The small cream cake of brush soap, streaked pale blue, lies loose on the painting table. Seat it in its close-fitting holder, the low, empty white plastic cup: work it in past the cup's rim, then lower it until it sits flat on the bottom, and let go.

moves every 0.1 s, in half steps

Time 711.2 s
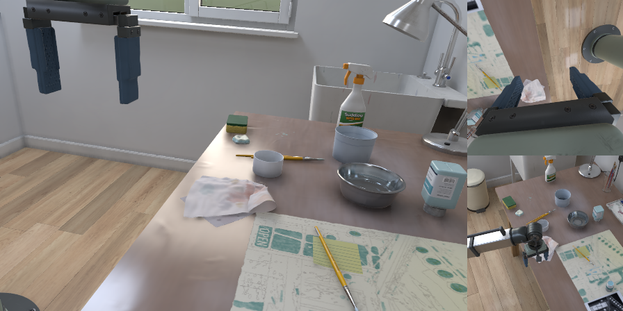C523 R460527352500600500402500521094e440477365

R500500500500500500462
R505504512500498500500
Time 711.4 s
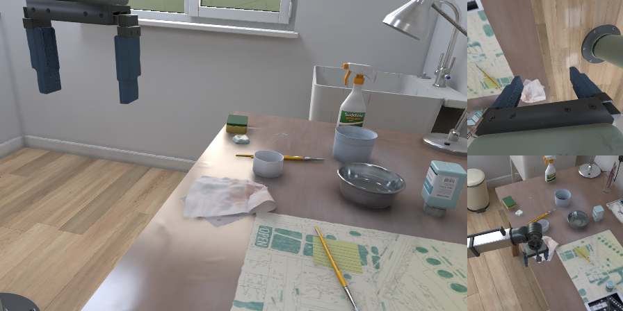C523 R460527352500600500402500520094e440477365

R514510533500496500500
R525518559500494500500
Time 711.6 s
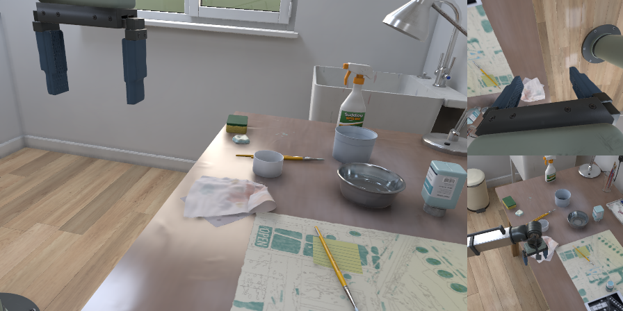C523 R462528357500600500402500519089e441478368

R534526579500492500500
R538530590500492500500
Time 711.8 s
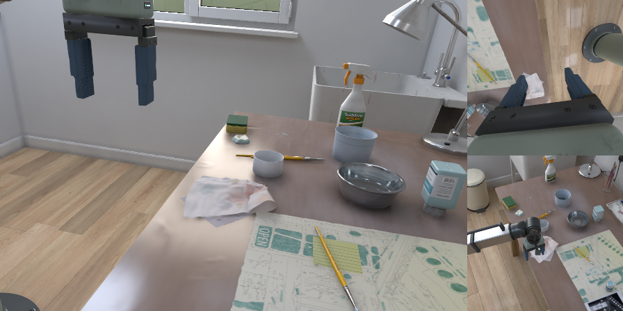C523 R465531365500600500401500516071e444480374

R543532600500490500500
R545532602500490500500
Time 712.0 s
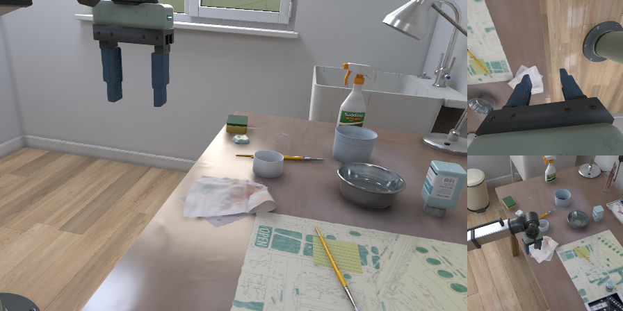C523 R470534376500600499401500512056e447483384

R543532600502490500500
R543532600502488500500
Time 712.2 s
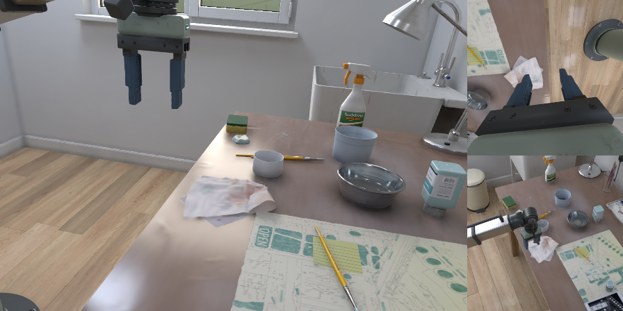C523 R474538386500600500400500509056e451486392

R543534602500488498500
R543536600500490498500
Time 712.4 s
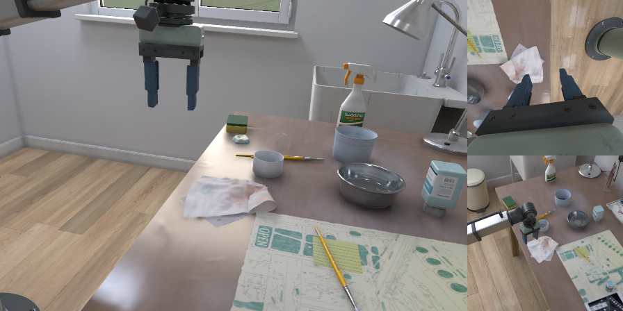C523 R479541396500600499400500504056e455489402

R543536600502490500500
R545536600502490500500
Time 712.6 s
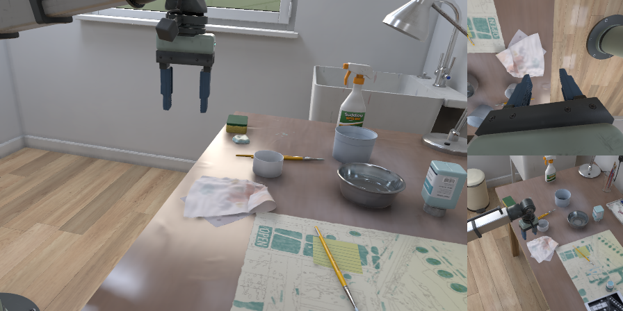C523 R484545406500600500400500501056e459492410

R543536600500488500500
R543538600500488500500
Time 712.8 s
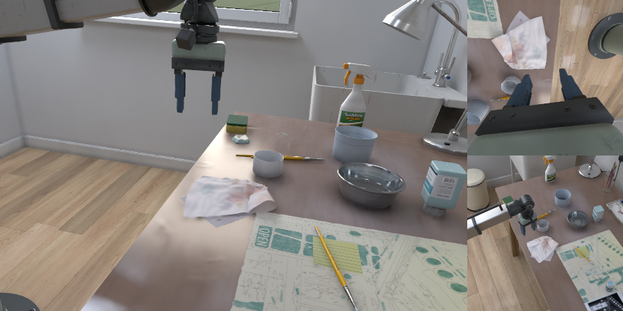C523 R488549416500600499400500497056e463495419

R543538600500490500500
R543540600502490500500
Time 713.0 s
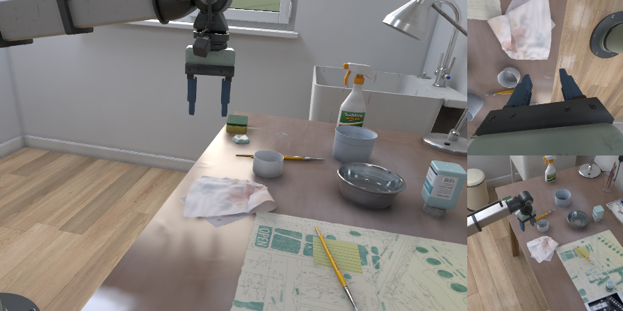C523 R493553427500600499400500493056e467499428

R543540600502490500500
R543542600502490500500
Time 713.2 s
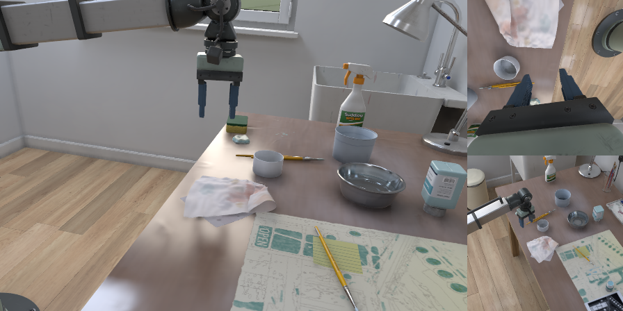C523 R497557437500600500401500490056e472502437

R543544600500490498500
R541546598500488498500
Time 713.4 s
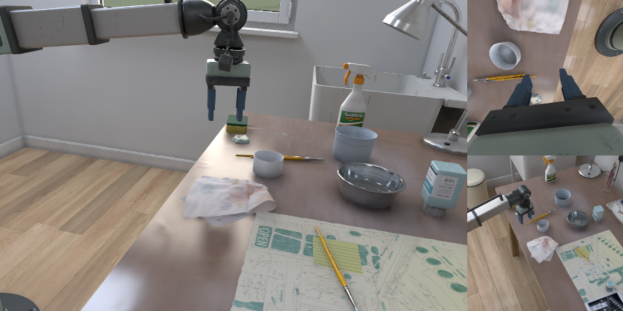C523 R502562447500600500401500486056e476506446

R541546598500488500500
R540550594502490500500
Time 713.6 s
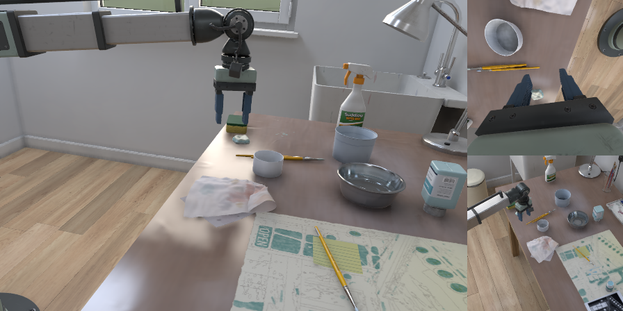C523 R506567457500600499402500482056e480511455

R540552592502490500500
R536550584500490500500
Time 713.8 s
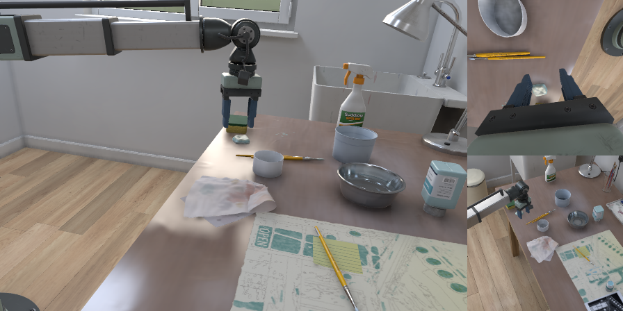C523 R510572466500600500402500478056e484515463

R532548577500490500500
R525540561
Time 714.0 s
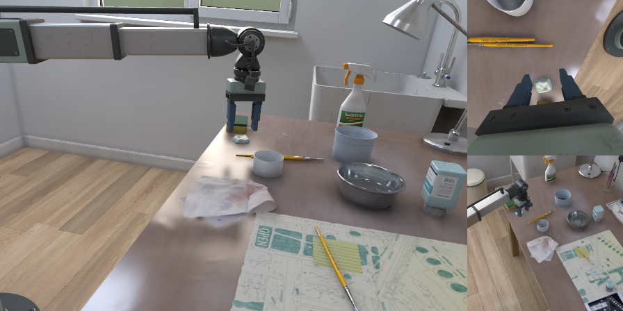C523 R513577474500600500403500475056e488520470

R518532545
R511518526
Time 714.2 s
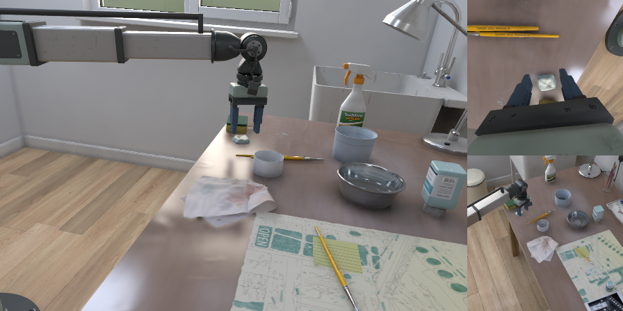C523 R515580478500600500403500475056e490523475

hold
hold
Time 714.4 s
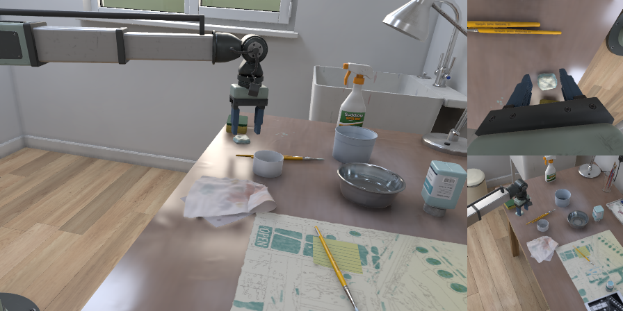C523 R515580479500600500403500475056e491524476

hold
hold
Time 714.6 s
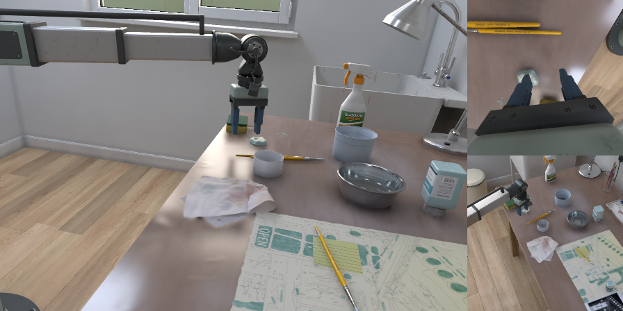C523 R515580478500600500403500475056e490524476

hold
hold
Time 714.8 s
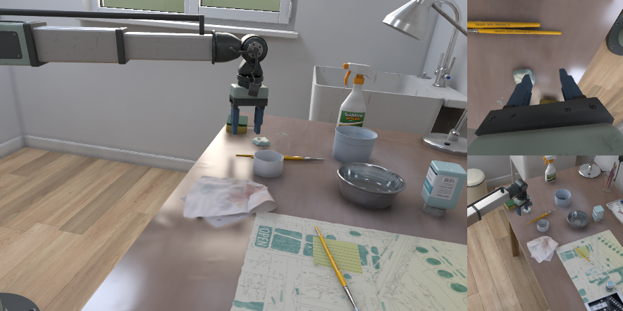C523 R515580478500600500403500475056e490524476

R518498499500498500500
R538496498500496500500
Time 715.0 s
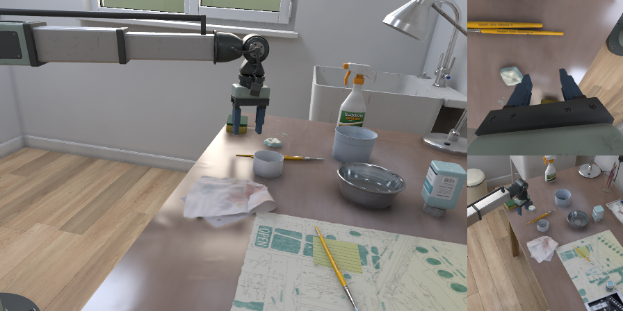C523 R517580478500600500403500474056e491523476

R556492499500494500500
R562492499500494500500
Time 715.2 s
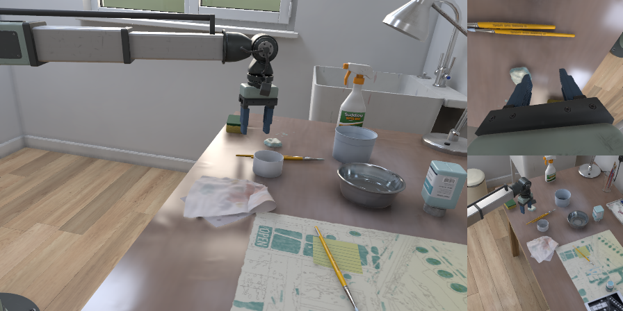C523 R523579478500600500404500472056e497523476

R554496500500496500500
R538502498500496500500
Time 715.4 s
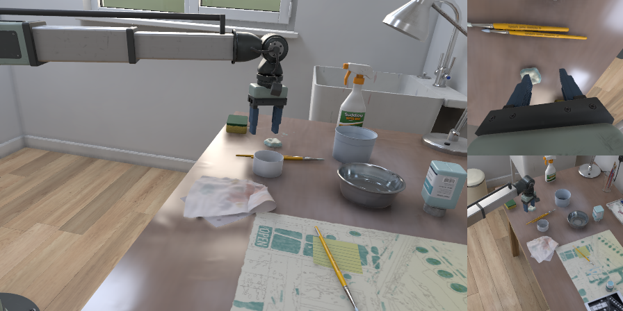C523 R529579478500600500404500471056e503522475

hold
R506502500
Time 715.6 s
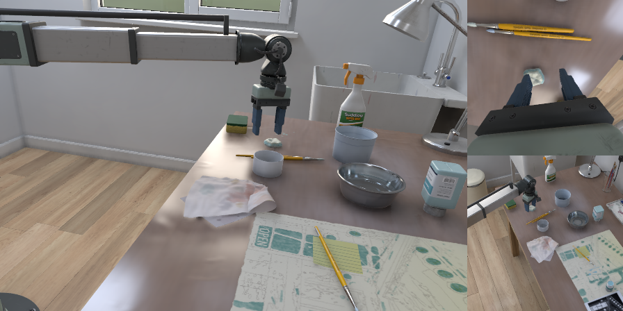C523 R530579478500600500405500470056e505523475

hold
hold
R510500500
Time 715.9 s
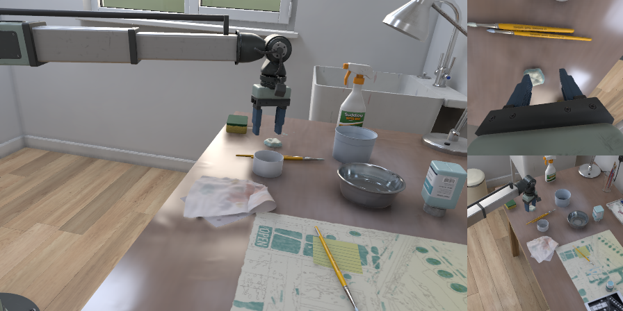C523 R530579478500600500405500470056e505523475

R524498499500498500500
R536498496500494500500
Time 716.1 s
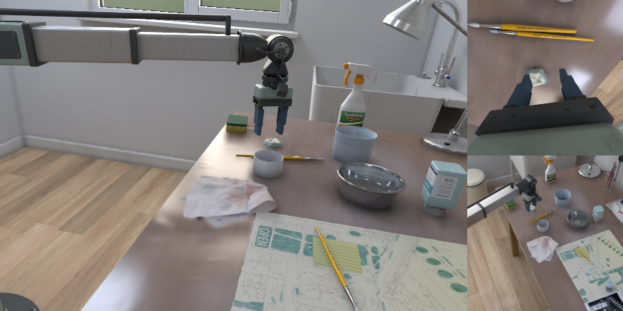C523 R532579478500600500405500469056e507523475

R538498496500494500500
R532500499500496500500
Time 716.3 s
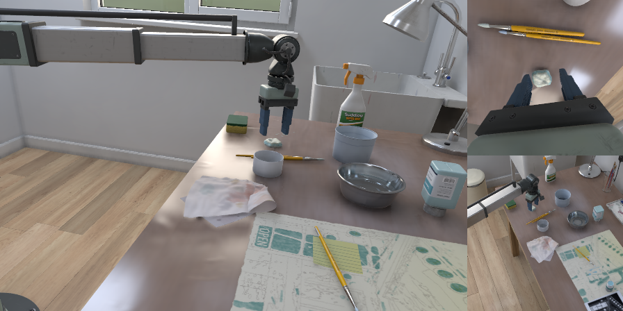C523 R536579477500600500406500467056e511522475

R524502499500496500500
hold
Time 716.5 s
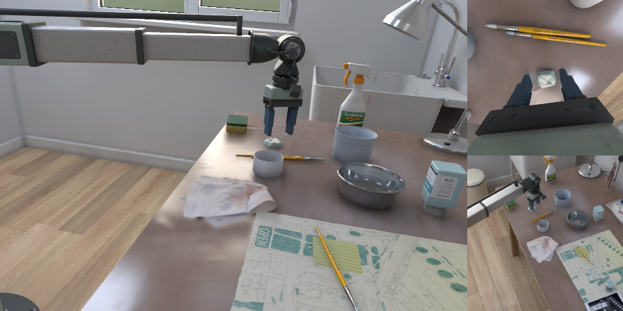C523 R539579477500600500406500466056e514522475

hold
R500500500
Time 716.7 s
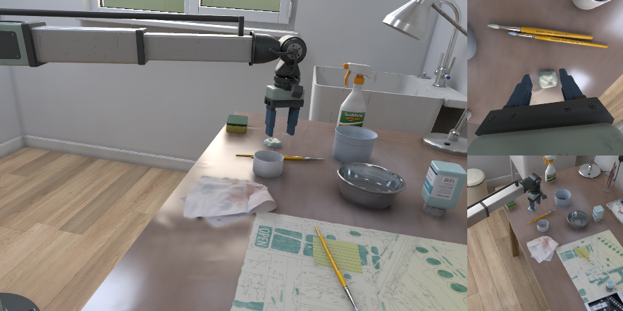C523 R539579477500600500406500465056e514523475

hold
R500502500500500498493
R500512500
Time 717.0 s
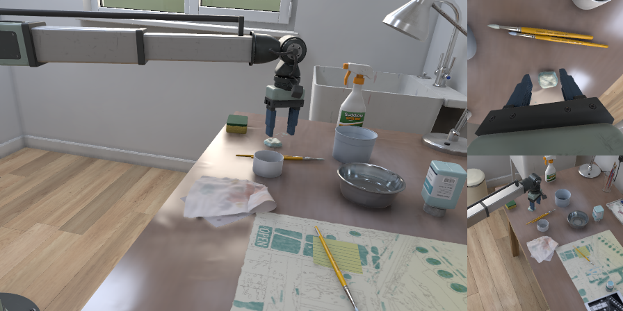C523 R539579477500600500406500465056e514523475

R498524500500502500500
R498536498
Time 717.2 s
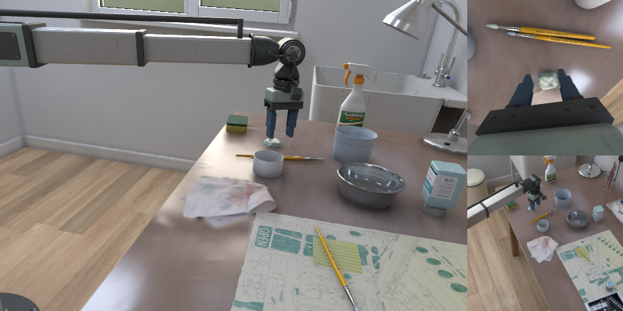C523 R539582477500600500406500466049e514525475

R498540498
R500536500
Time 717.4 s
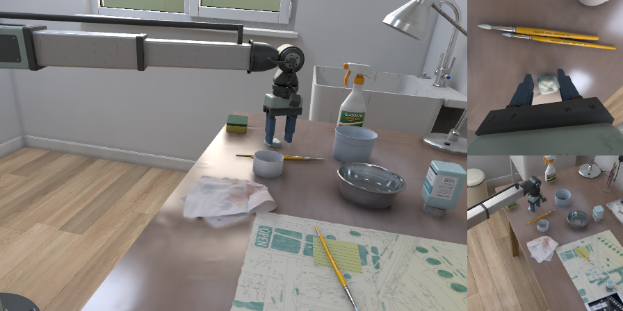C523 R539586477500600500406500466049e514528475

R500528500
R500518500
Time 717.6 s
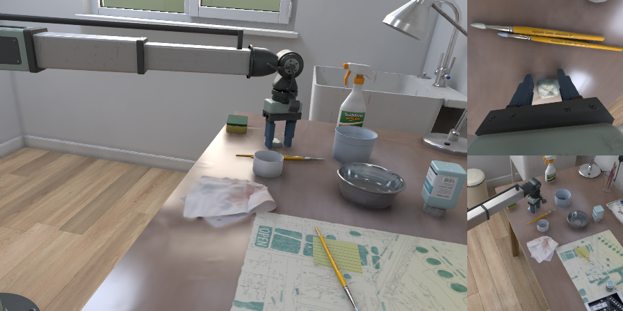C523 R539589477500600500406500466049e514531475

R500510500
hold
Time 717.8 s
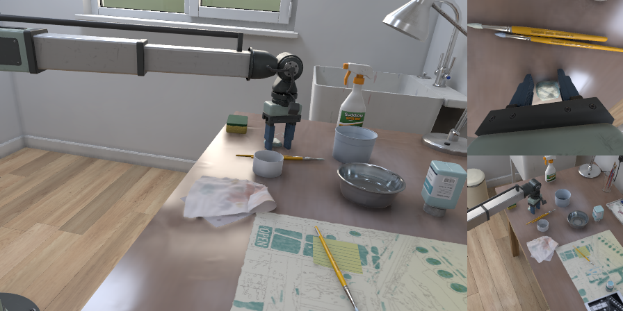C523 R539590477500600500406500466049e514532475

hold
R500502500500500500497
hold
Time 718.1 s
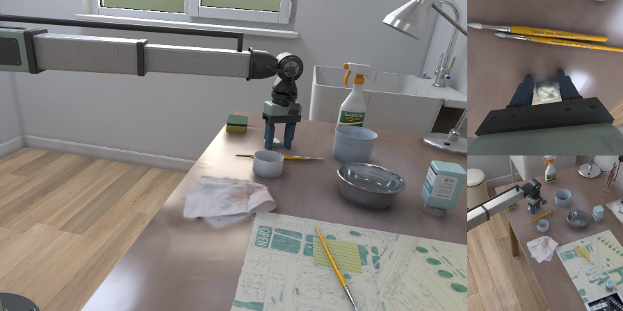C523 R539590477500600500406500466049e514532475

hold
hold
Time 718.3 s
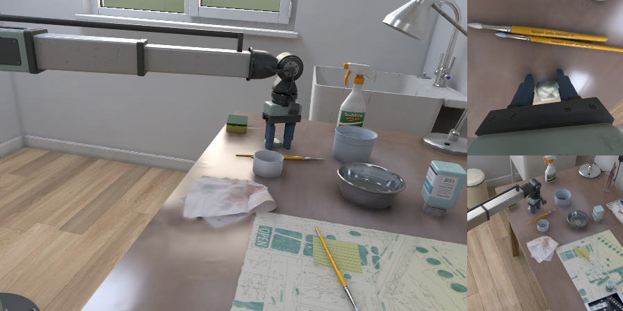C523 R539590477500600500406500466046e514532475

R500502500500500500497
hold
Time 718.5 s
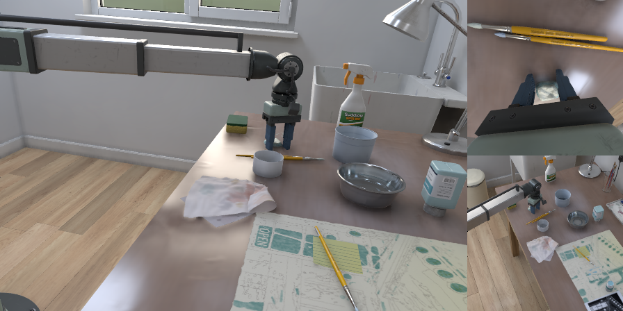C523 R539590477500600500406500466044e514532475

R500502500500500500497
hold
R500498500
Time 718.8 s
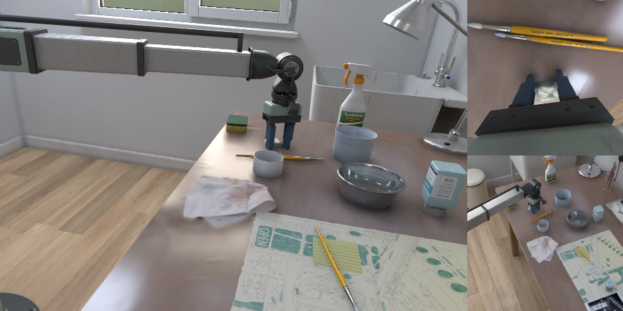C523 R539590477500600500406500466043e514532475

R500482498496500498500
R500462496490502496500
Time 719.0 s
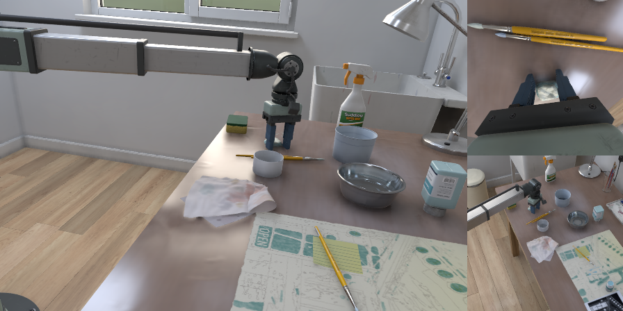C523 R539589477500600499406500466043e514531475

R498446492478502491500
R495438486465502488500
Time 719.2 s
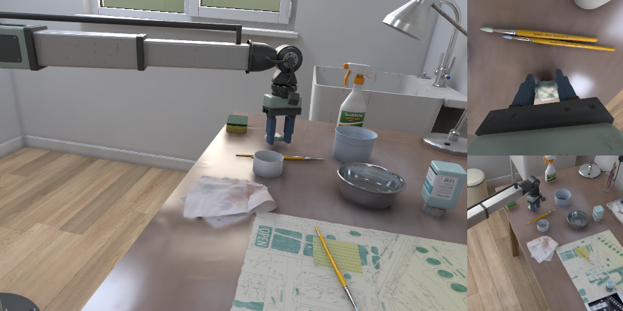C523 R539584476503600492406500467043e512527478

R493436476457502484500
R490436466453502484500
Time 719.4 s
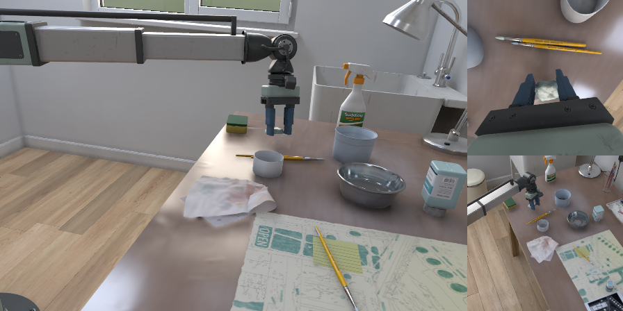C523 R538577474508597478405500468043e509522483

R486442459453502484500
R486446453453502484500
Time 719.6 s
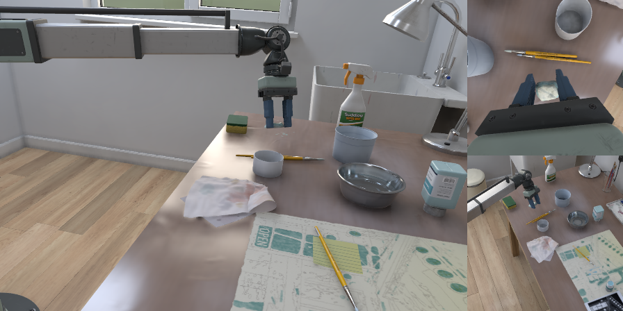C523 R537571470513592462405500468043e505519488

R486456447451504482500
R483462445451504482500
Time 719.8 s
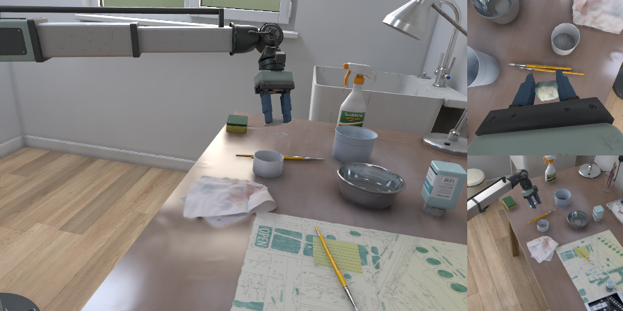C523 R535566465517583447405500469043e501519491

R481472441451502484500
R481478439451502486500
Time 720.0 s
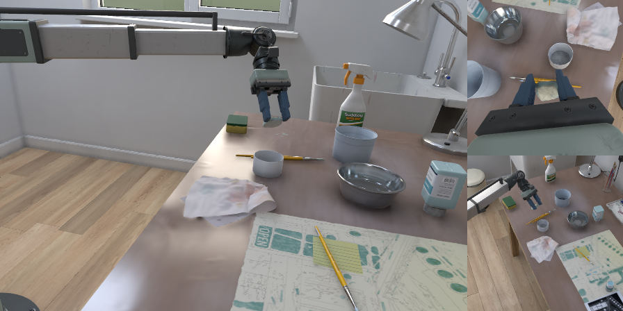C523 R533563458521572433405500470043e496523492

R483486439453502486500
R481494439453502484500
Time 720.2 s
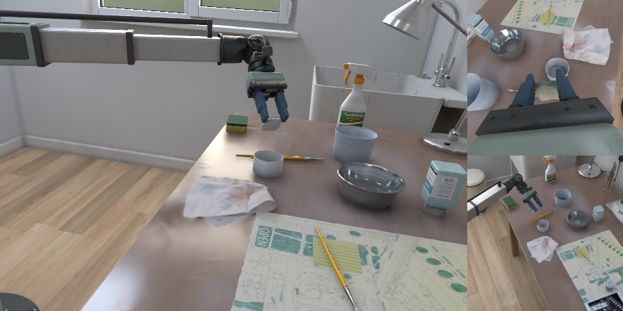C523 R531561452524559422404500471043e493528492

R481502443455504486500
R486508453461502488500
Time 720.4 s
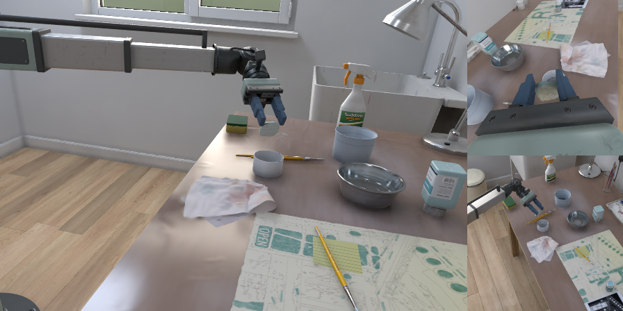C523 R529561446525544414404500472043e490535491

R490510464474502491500
R491512472484500495500
